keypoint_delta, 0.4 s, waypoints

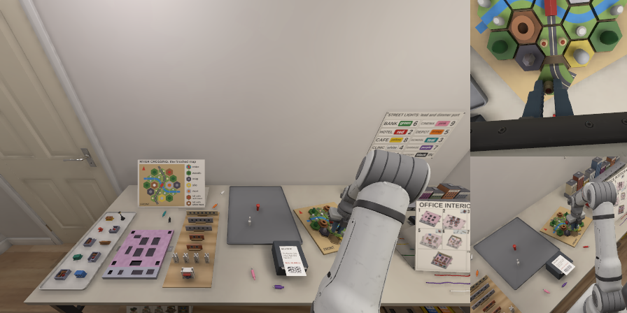R 487 683 479, 0 100 1, 96 1 -30, 13. Base. Camera 770, 0 50 87, 100 0 0

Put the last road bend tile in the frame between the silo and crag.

R501502499513499496489499503 B500500500
